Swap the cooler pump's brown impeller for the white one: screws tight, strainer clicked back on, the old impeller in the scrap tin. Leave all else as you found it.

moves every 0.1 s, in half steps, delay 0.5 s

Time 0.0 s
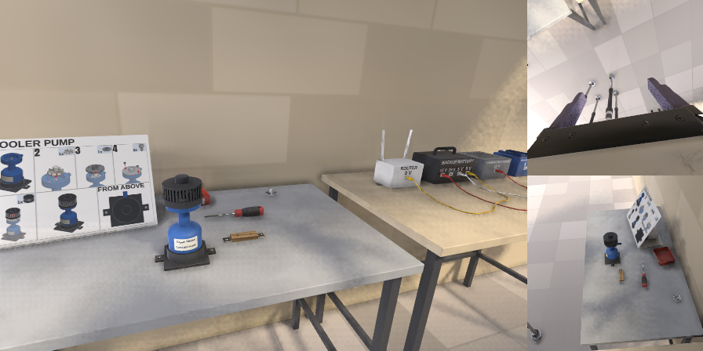C518 R655524362500600500599500513110e676504283

hold
B503500501
B510499504
B521498508
B533496512
B544495516
B553494519
B560494522
B566494524
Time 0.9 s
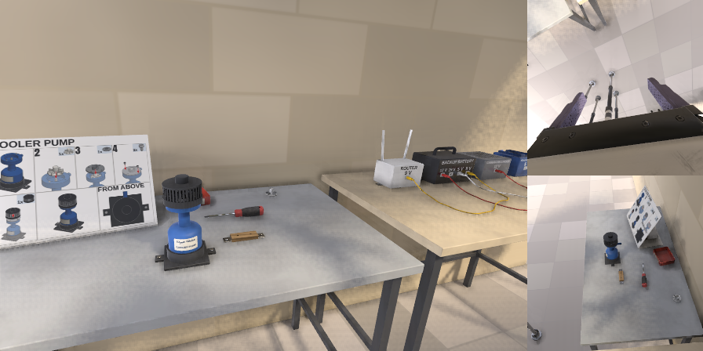C518 R654524364500600500599500514110e676504285

B570494526
B572494526
B572494526
B571493526
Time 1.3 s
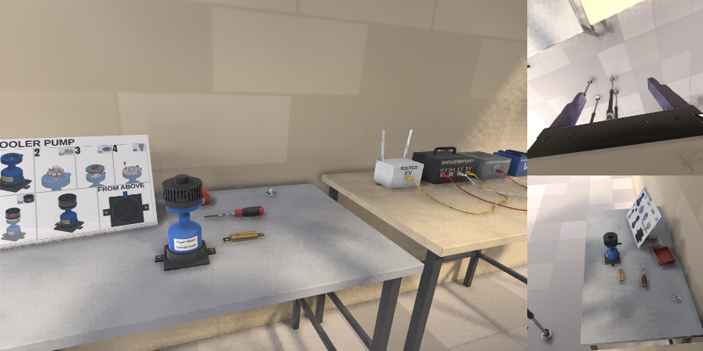C518 R646524385500600500598500518110e672504304

B567493525
B562494523
B555495521
B548496518
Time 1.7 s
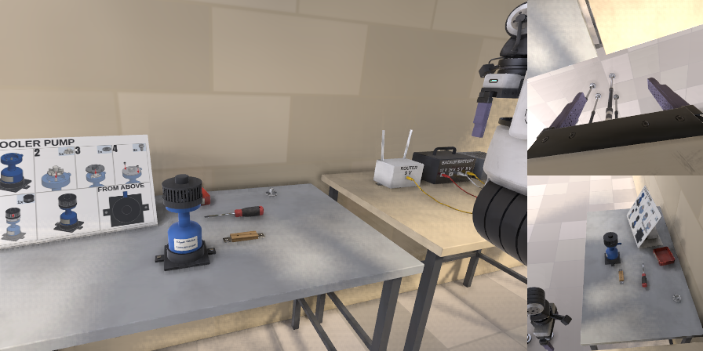C518 R633525416500600500597500525110e664504337

B538496514
B527497510
B516498506
hold
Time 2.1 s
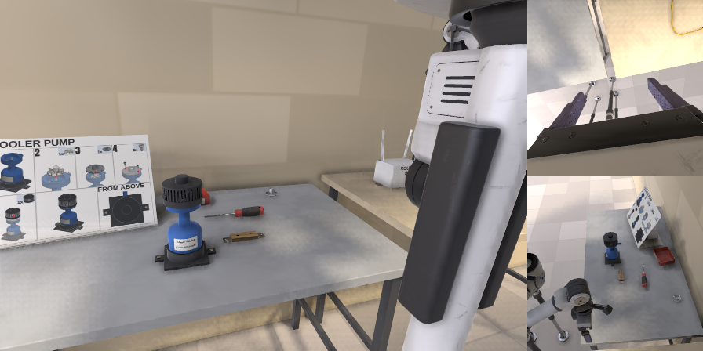C518 R618525445500600500595500532110e654504369

hold
hold
hold
hold
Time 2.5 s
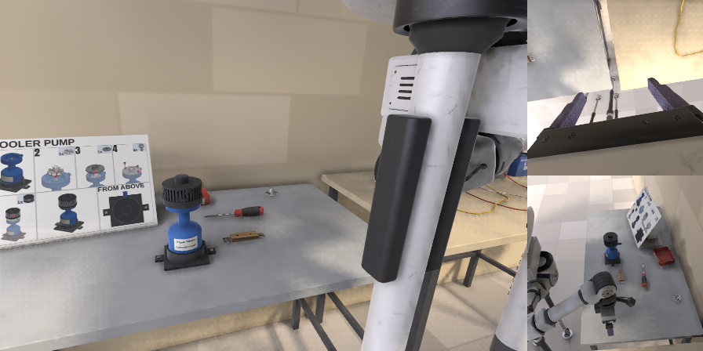C518 R608525460500600500594500535110e647504387

hold
hold
R500502500e504496498
Re505490497
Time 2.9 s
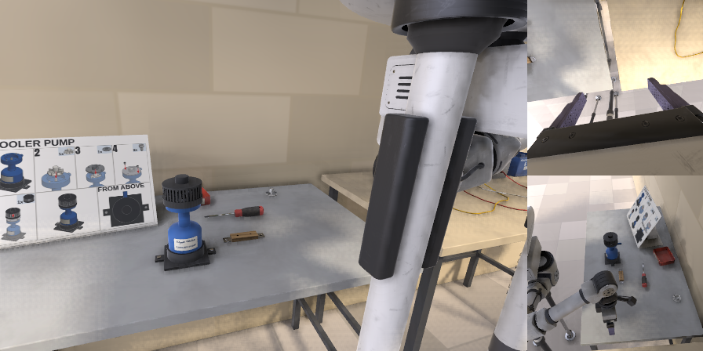C518 R608524460500600500593500535110e647504389

Re507486496
Re509484495
Re509482495
Re509482495
R502500499e506484494
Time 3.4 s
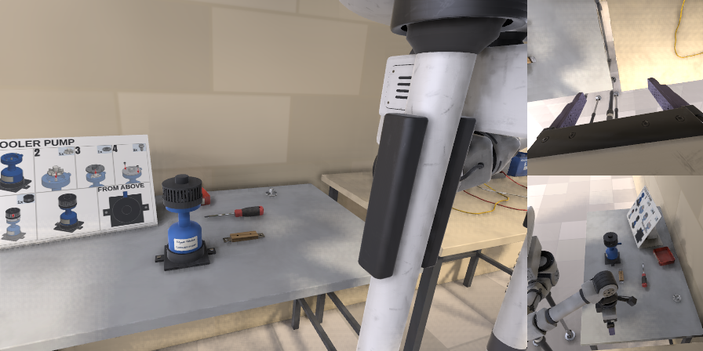C518 R608525460500600500593500536110e647504389

Re504486495
R500498500e504490498
hold
hold
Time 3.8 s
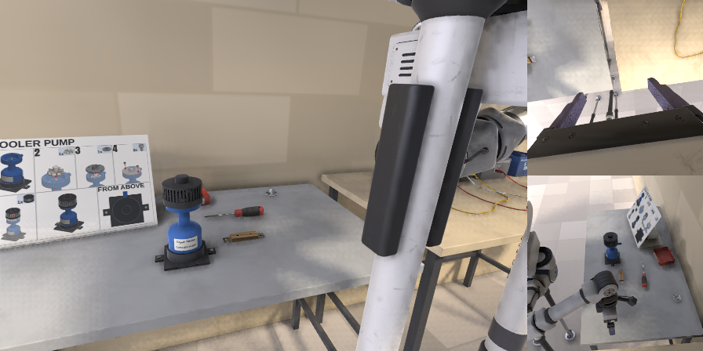C518 R608525461500600500593500536110e648501388

hold
hold
R474506502500514500460e491466496
R446514506500532500460e484450504
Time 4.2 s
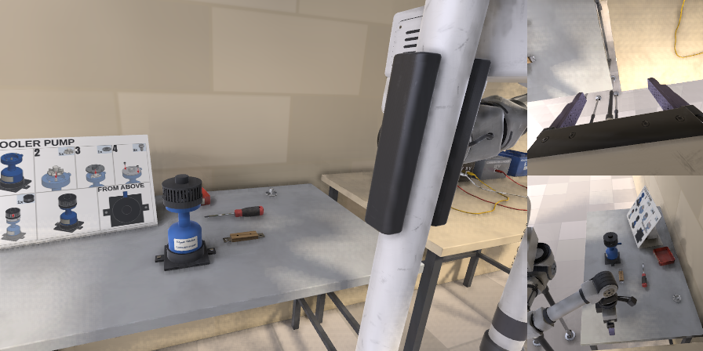C518 R608524460500600500593500535110e649498387

R412522508500552500460e475446525
R386528511500564500500e472468553
R369532508500572500460e464470569
R361532506501574502470e457472577
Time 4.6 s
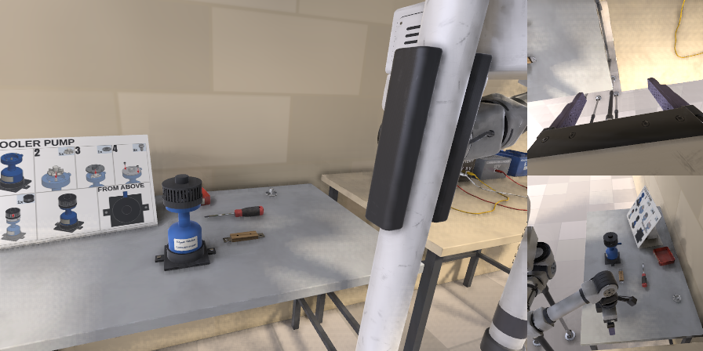C518 R608524461500600500593500536110e649498387

R360530499501572502500e452484584
R359530495501570502500e445502597
R359528491498568501500e440516604
R359528486498566501500e431512600
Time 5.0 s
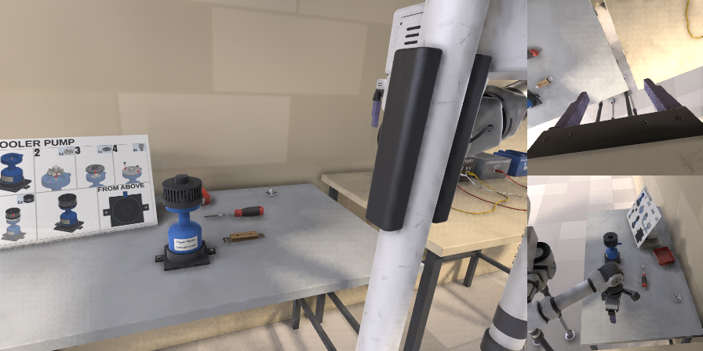C518 R592528462501600500600499505090e645488392

R360526479501564502500e422518597
R362524473503560501500e413508589
R362522469501556502500e405512586
R363522464500552500500e395502576
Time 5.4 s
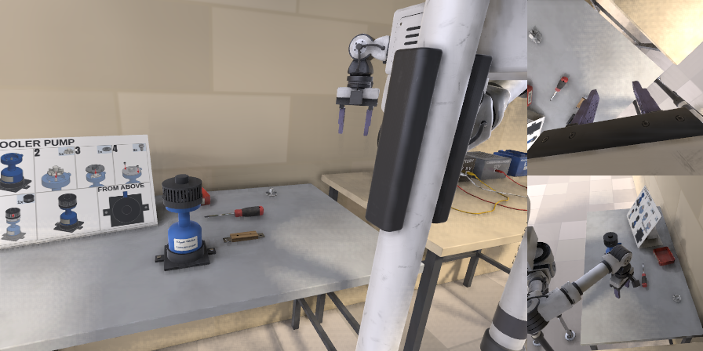C518 R564535463501600500590499456060e636485409

R364520456500548500500e389514572
R367518453500544500500e383510562
R369516445501540502500e381504549
R373516438501536502500e377512542
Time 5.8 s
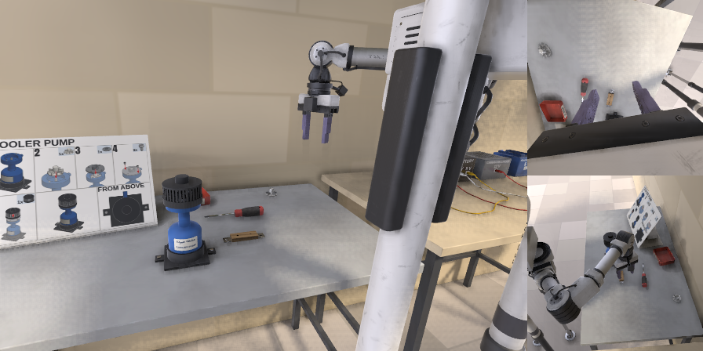C518 R536540460501600500562499422060e620487429

R375512430501530502500e373514533
R379512428501526502500
R380508423501522502500
R384506417500516500500
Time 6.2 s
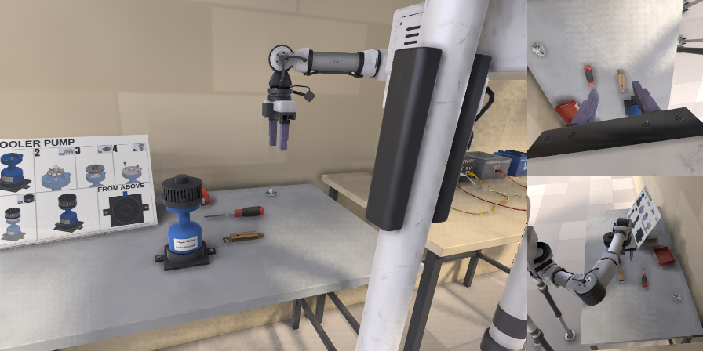C518 R509544452501600499533499406060e598489444

R393504416500512500500
R406502421
R431500437499504503500
R453500454
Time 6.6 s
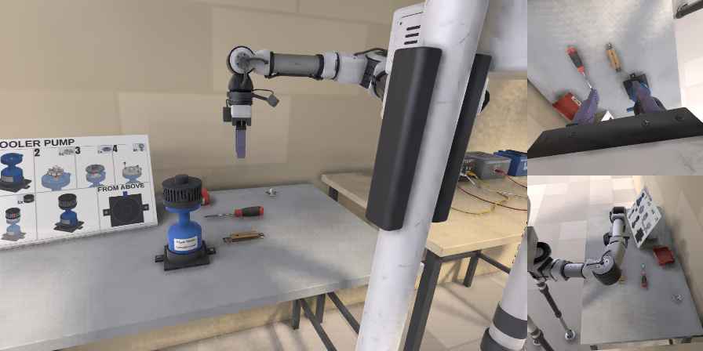C518 R483547439501600500511500401060e572490451

R477500478
hold
R498500501
hold
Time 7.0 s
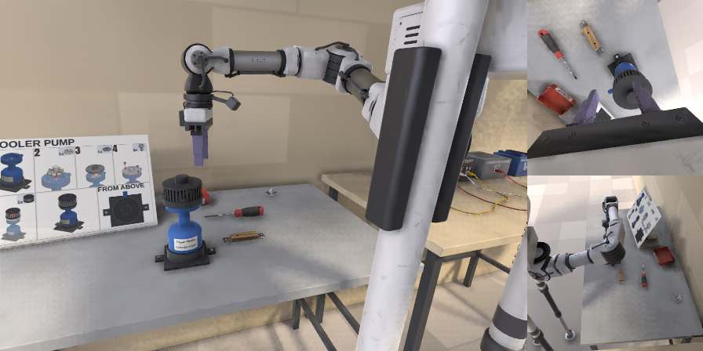C518 R461548422501600500502500400060e547488449

hold
R497516499500500500490
R493530499
R490540498
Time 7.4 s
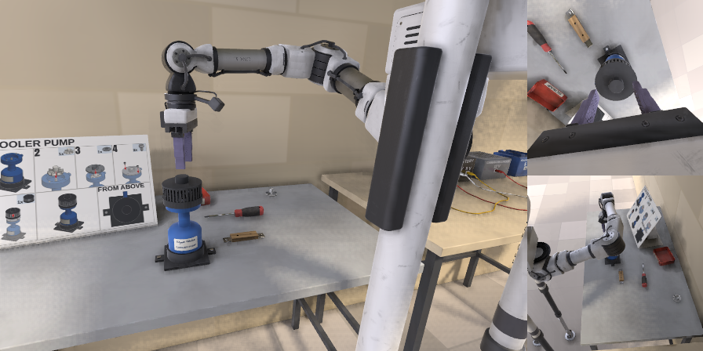C518 R455548416500600499501499400060e539488447

R493540499
R495534498
R499528498503500501460
R500516500502500499460
R500506500500500500464
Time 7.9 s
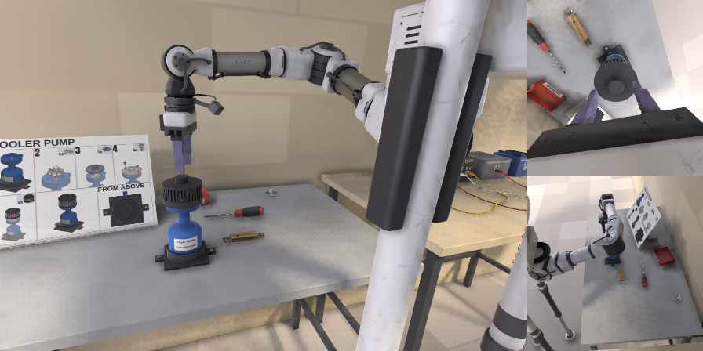C518 R454551416500600500501500400060e539489447

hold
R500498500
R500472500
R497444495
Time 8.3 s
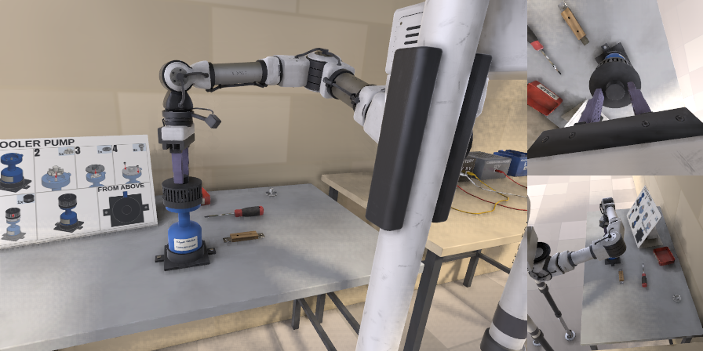C518 R453558416500600500501500400036e537492448

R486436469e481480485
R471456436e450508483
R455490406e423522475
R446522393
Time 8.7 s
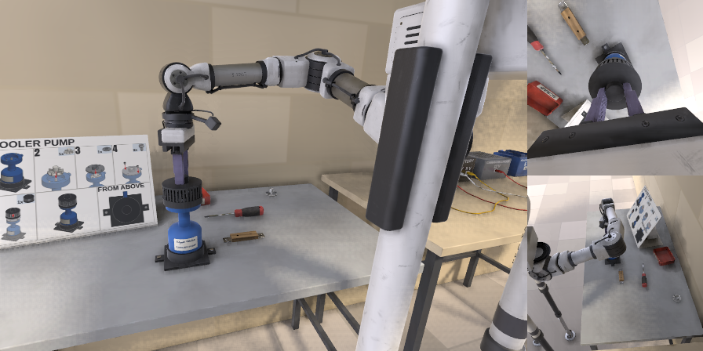C518 R453558416500600500501500400030e537492447

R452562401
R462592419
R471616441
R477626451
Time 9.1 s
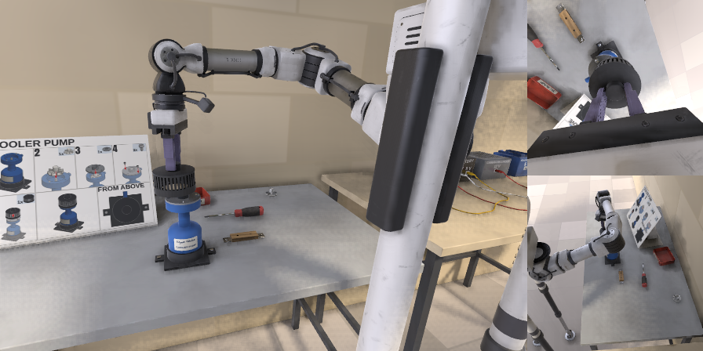C518 R449548408500600500501500400032e533490445

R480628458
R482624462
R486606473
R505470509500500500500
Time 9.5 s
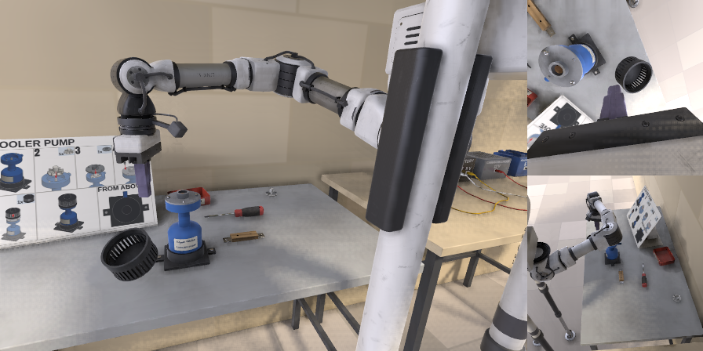C518 R440561389501600500501500400000e516496439

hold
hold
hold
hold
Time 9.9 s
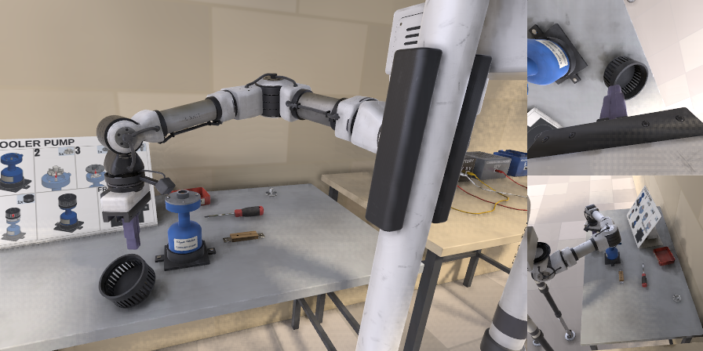C518 R435587381501600500501500400000e507508434

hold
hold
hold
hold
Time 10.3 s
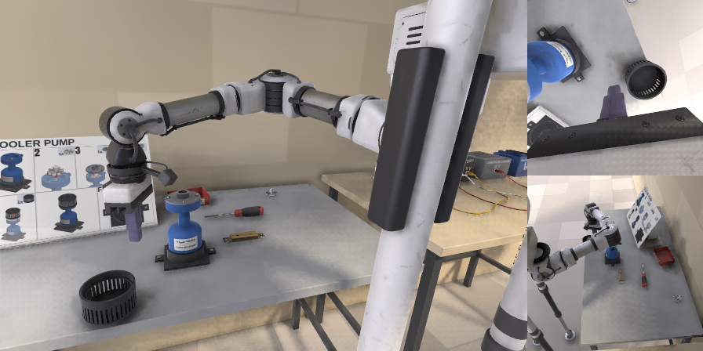C518 R437580383500600500501500400000e508506435

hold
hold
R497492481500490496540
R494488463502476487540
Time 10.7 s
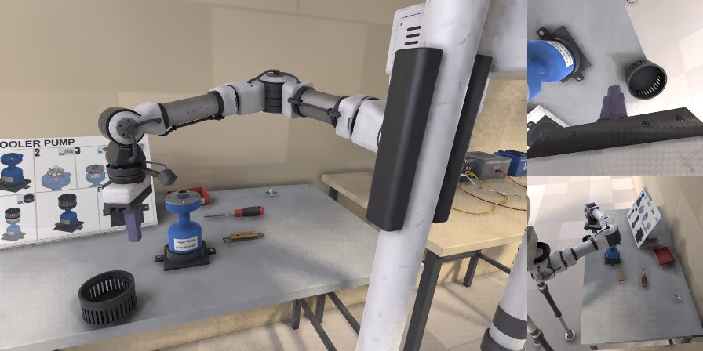C518 R436580383501600500501500400000e508506435

R491500444506450472540
R491516439513426459540
R492526441519410454540
R491524448527406456540
R489522458532408463540e428502368
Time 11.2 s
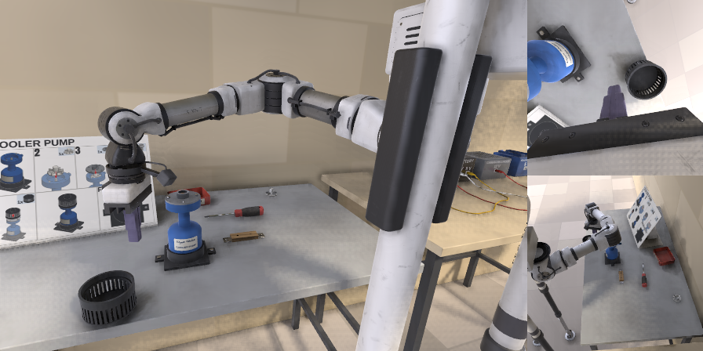C518 R436580382502600500503500400000e507506434

R486518460538412469540e443488365
R480518463540418477540e458492377
R479522459537426485531e468506392
R481534467531440490500e479518418
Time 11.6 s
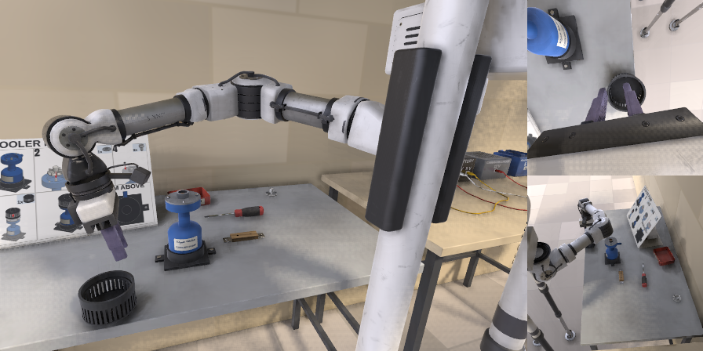C518 R434582371523596513547500412036e491508417

R483544477524456494500e488520439
R490544498512476498500e493520470
R498534513504490500500e498514496
R499518516e500508509
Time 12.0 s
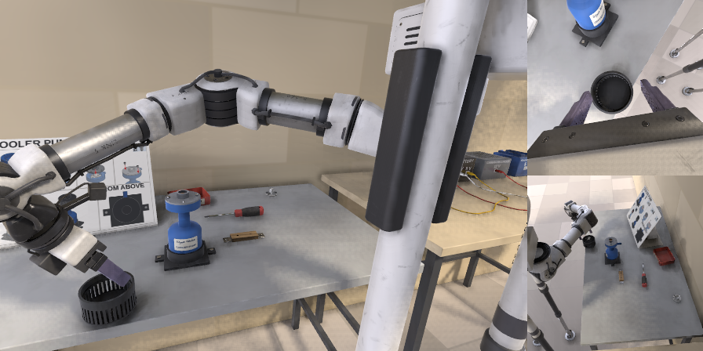C518 R432586362525582551590500456094e478508391

Re501502506
R500500500
hold
hold
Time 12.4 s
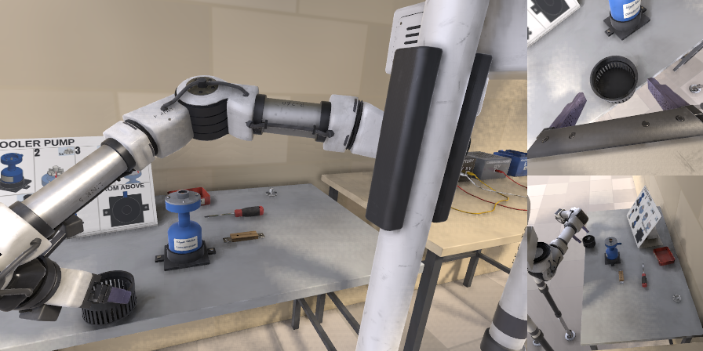C518 R428593358510570570599500487110e475512378

R502508508
R504518516
R505524522
R503524523
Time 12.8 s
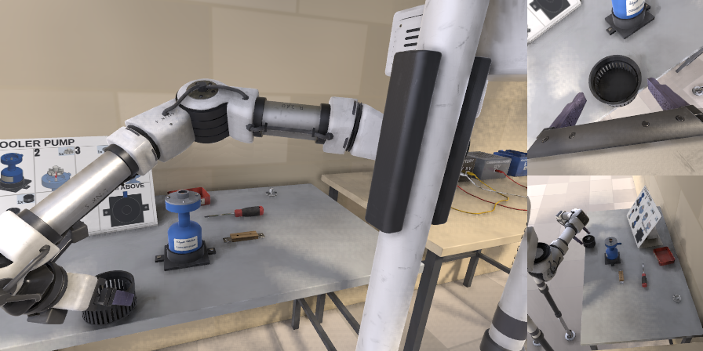C518 R428596360509570571599500488110e475513379

R502524521
R501522520500502500495
R500514513
hold
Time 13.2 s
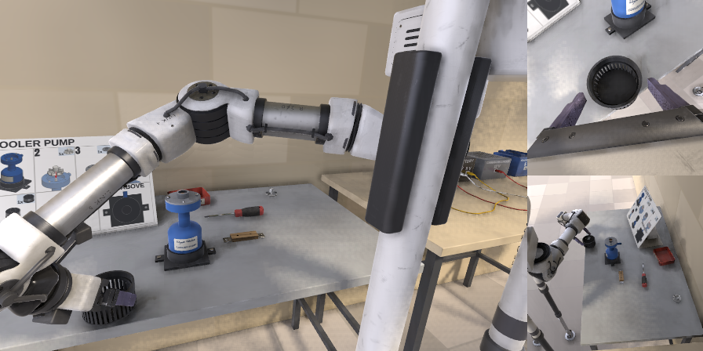C518 R429598362509570571599500488110e475513380

R501500502500498500495
hold
R500500500500500500495
hold
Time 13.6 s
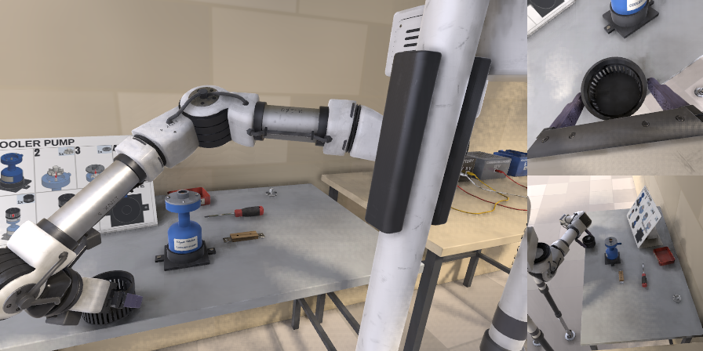C518 R429602366509570571599500487110e476516383

R500500500500500500495
hold
R500500500500500500495
hold
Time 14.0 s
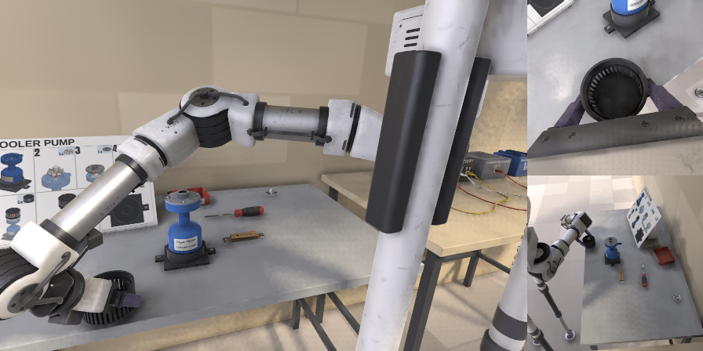C518 R429603366509570571599500488095e476516383

hold
R500496500
R500478500
R498456501498504505500
R492436506493516522500
R487430514490530541500
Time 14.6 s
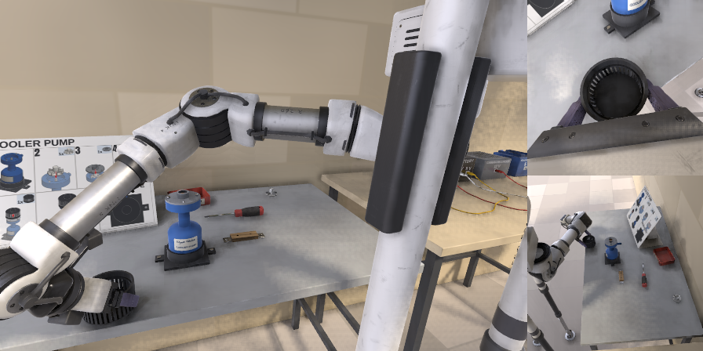C518 R429603366509570571599500487092e476516383

R478438523486544559500
R471454527483552570500
R467472531481554576500
R465482532481554576500
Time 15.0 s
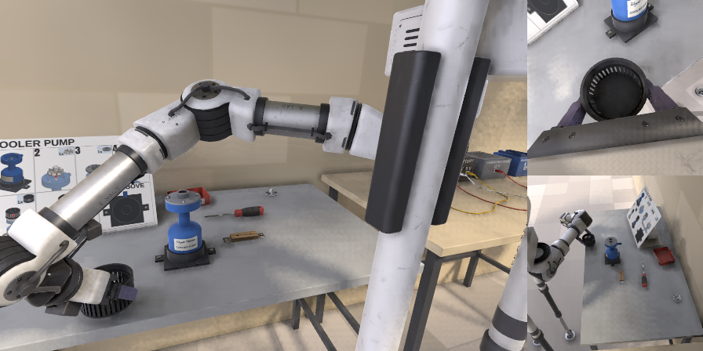C518 R429597366508571570599503486092e476513384

R467490531481554576500
R465494532482556577500
R467498531482556577500
R467500531482554577500
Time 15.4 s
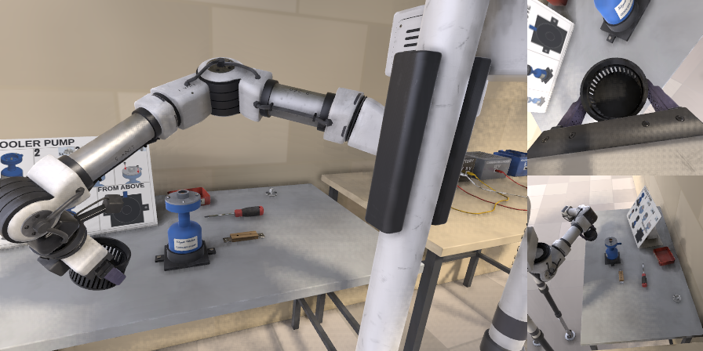C518 R424586371496579561580539455092e480503395

R467500531482554577500
R467502531482554577500
R466504534481556576500
R465508537481556576500
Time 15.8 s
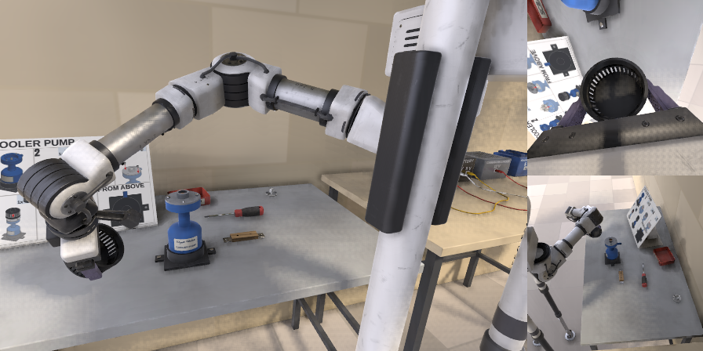C518 R417584378476578557529562427092e485499404

R461518538484554576500
R463532537485552574500
R470550529486542559500
R482560521490530541500
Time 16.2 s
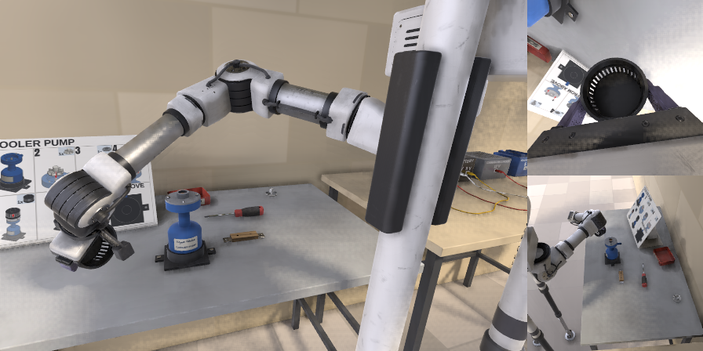C518 R411584384458568561467551421092e487502409

R491556509496516522500
R496540502
R500522500
R501510497
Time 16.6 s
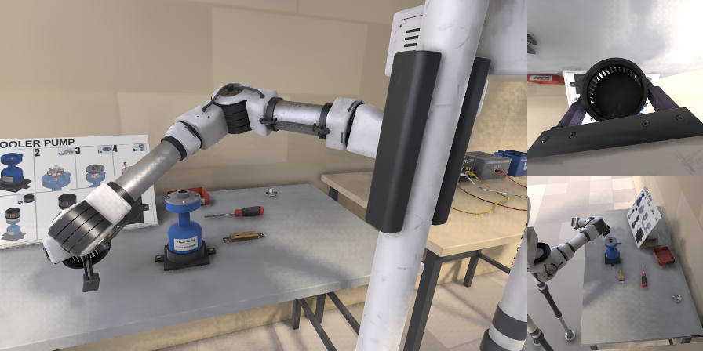C518 R403588392452552571423513438092e485514409

R507506492
R512504485
R516506478
R515506476
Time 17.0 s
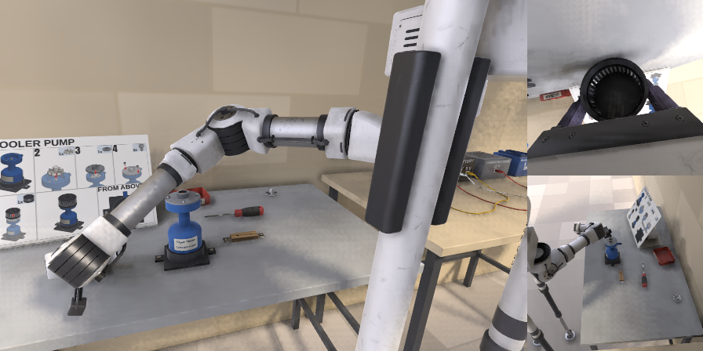C518 R401598393452547575416500446092e483525406

R515508476
R516510478
R516514478
R516518478
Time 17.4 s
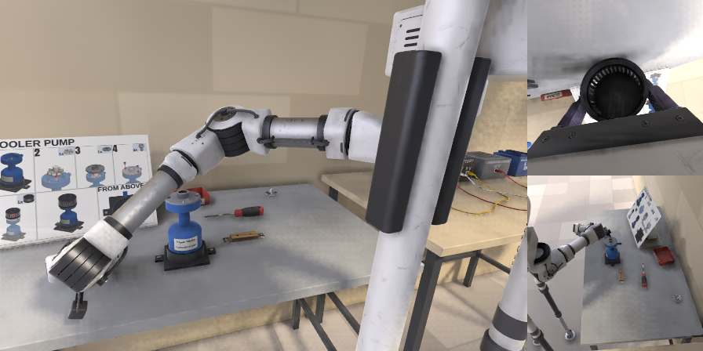C518 R403598392452546575416500446092e483526406

R515522481
R514524484498500496500
R513526486
R511522487499500498505
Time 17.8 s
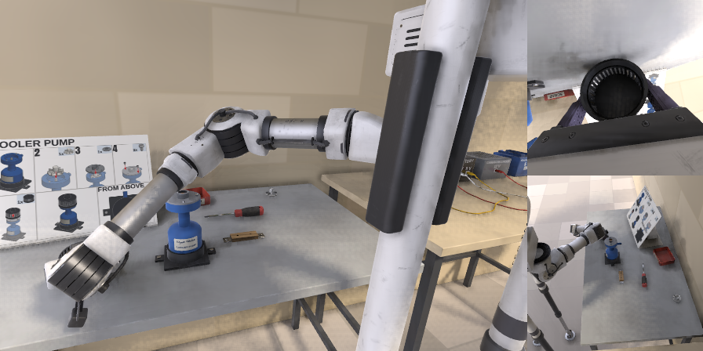C518 R405598388452546575416499446093e483526404

R511518487499500498500
R510516488
R507512492
R503506496499500498505
